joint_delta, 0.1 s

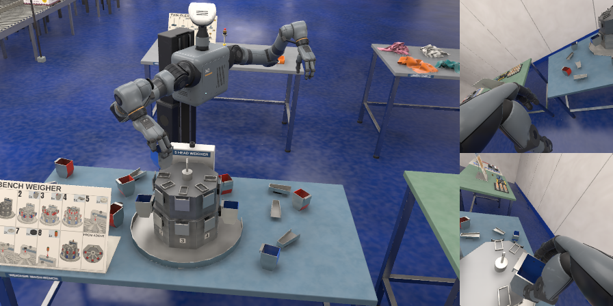R joints -22 69 60 94 85 -92 0, 360 -661 1106, 3 21 -98, 97 -24 -2, 47, tips 17 14 124, 26 77 125, 6 77 125, -14 43 56. L joints 22 72 17 131 90 -94 17, 469 281 1155, 1 1 -100, -86 51 0, 69, tips 17 -4 124, 27 -89 125, 6 -89 125, -13 -40 67. Torso joints 635. Base. Camera 1243 -1623 1865, -45 73 -51, 83 55 5

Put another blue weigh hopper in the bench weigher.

R539538440365493539414485t502521497i499490498m500489497r500500500 L500500500500500500500501t500500500i500500500m500500500r500500500 B500500500
